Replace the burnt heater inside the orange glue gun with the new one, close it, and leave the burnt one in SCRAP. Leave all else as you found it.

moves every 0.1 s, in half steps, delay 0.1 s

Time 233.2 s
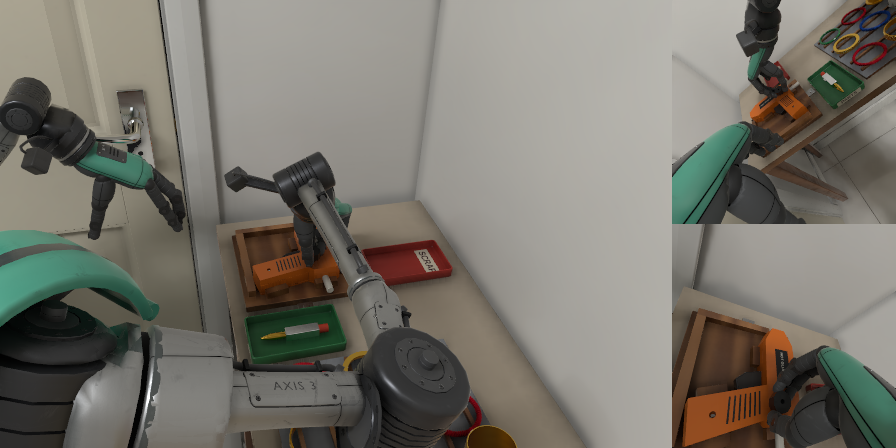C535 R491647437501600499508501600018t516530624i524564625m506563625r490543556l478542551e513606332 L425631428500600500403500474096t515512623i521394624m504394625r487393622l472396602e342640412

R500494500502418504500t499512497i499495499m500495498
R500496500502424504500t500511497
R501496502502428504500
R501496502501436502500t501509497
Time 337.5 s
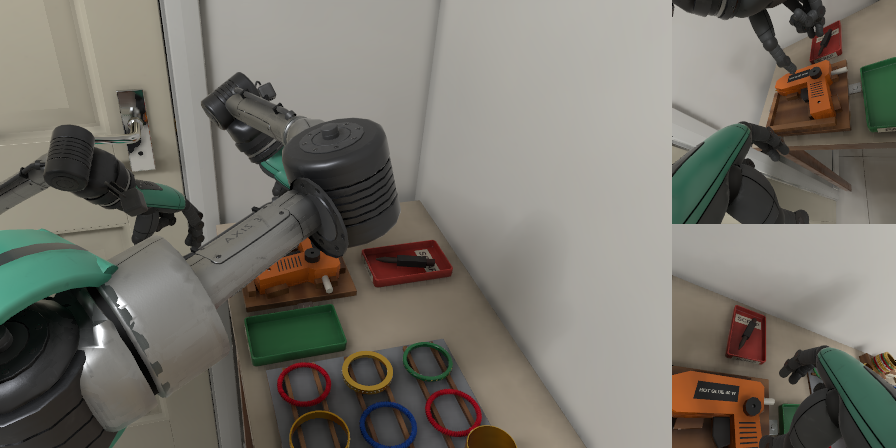C535 R488630434501600500599500483069t515505624i524589625m506590625r490540566l479539560e498570364 L437640425500600500433500425066t515494624i524412625m507413625r490460566l479461559e348633422

R474446455498470501500
R484462470498478501500
R491480486
hold
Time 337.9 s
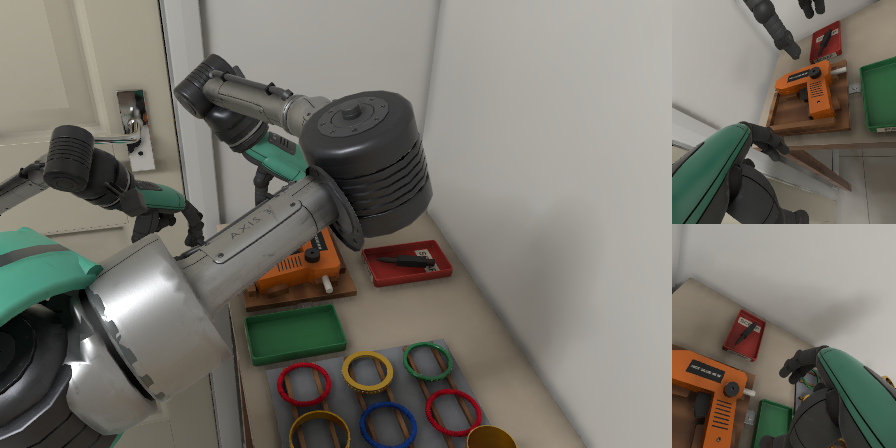C535 R483620426501600500600499503069t515505624i524589625m506590625r490540566l479539560e503560355 L437640424500600500433500425066t515494624i524412625m507413625r490460566l479461559e348633422

hold
hold
R499500498
hold
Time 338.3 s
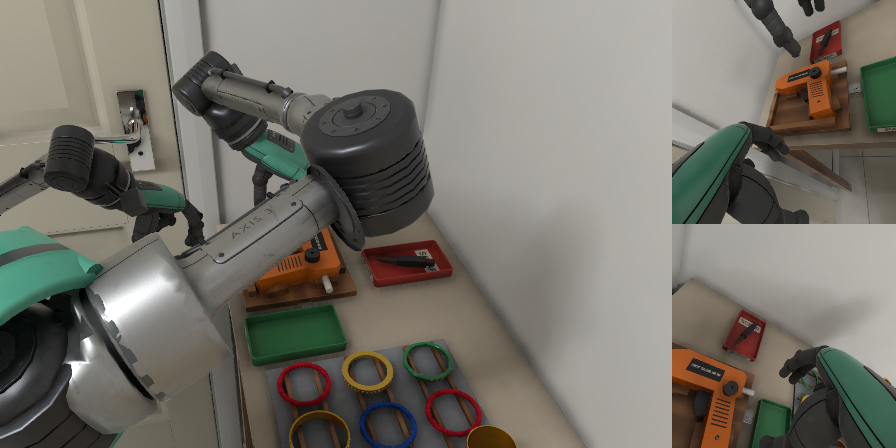C535 R483620426500600500600500503069t515505624i524589625m506590625r490540566l479539560e503560355 L437640425500600500433500425066t515494624i524412625m507413625r490460566l479461559e348633422

hold
hold
hold
hold
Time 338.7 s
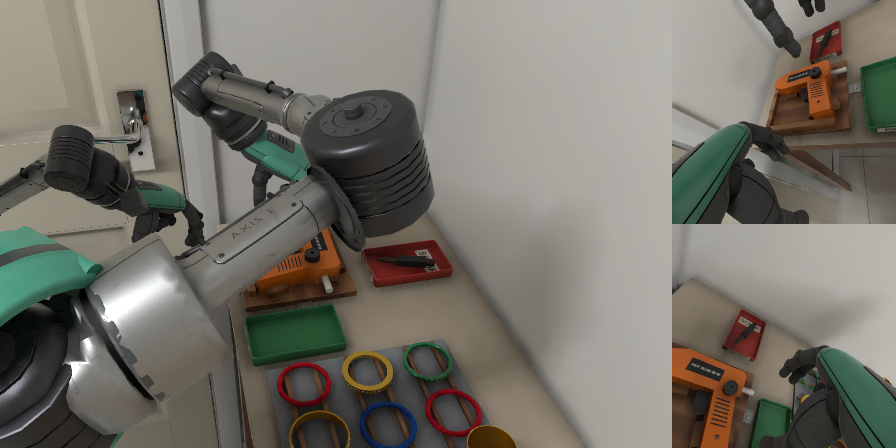C535 R483620426500600500600500503069t515505624i524589625m506590625r490540566l479539560e503560355 L437640425500600500433500425066t515494624i524412625m507413625r490460566l479461559e348633422

hold
hold
hold
hold
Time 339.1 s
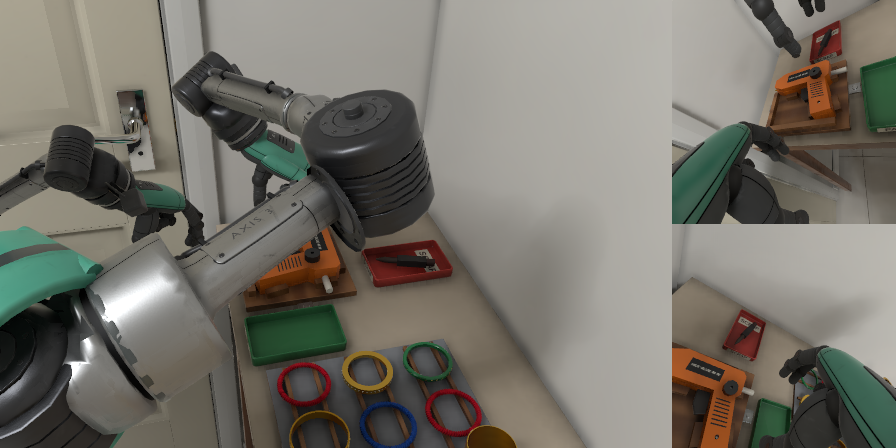C535 R483620426500600500600500503069t515505624i524589625m506590625r490540566l479539560e503560355 L437640425500600500433500425066t515494624i524412625m507413625r490460566l479461559e348633422

done
